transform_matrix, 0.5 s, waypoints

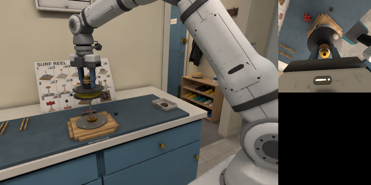R 607 243 208, 1 0 -100, -78 -63 -1, 38. Camera -42 404 381, 80 -50 -31, -53 -85 -1
matrix: 0.630 -0.776 0.006 0.607 -0.776 -0.630 0.002 0.243 0.002 -0.006 -1.000 0.208; gripper: 0.038

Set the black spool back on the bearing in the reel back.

matrix: 0.630 -0.776 0.015 0.606 -0.776 -0.630 0.011 0.243 0.001 -0.019 -1.000 0.196; gripper: 0.000
